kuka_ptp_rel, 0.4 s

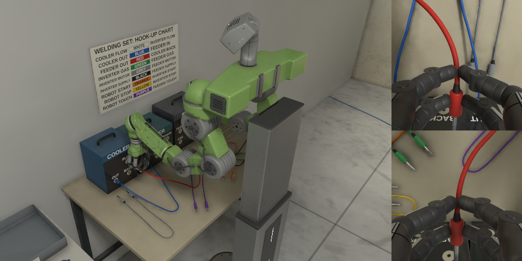R joints -2 -29 85 59 116 152 28, 450 -186 211, 0 0 -100, 0 100 0, 0, tips 18 -7 147, 18 8 147, -18 12 146, -18 -13 145. L joints 3 -29 81 60 57 -144 -36, 449 213 182, 0 0 -100, 1 100 0, 0, tips 19 8 147, 18 -7 147, -18 -13 145, -18 12 145. Torso joints 835. Base. Camera -622 1029 1227, 56 -64 -53, -75 -66 1

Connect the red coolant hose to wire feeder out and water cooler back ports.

R: PTP_REL {A1 -13.45, A2 10.32, A3 -11.64, A4 -0.49, A5 3.73, A6 -4.44, A7 17.17}
L: PTP_REL {A1 -3.58, A2 6.56, A3 -14.14, A4 -4.34, A5 -14.19, A6 21.01, A7 -10.60}
SET_torso({t1 1.1})
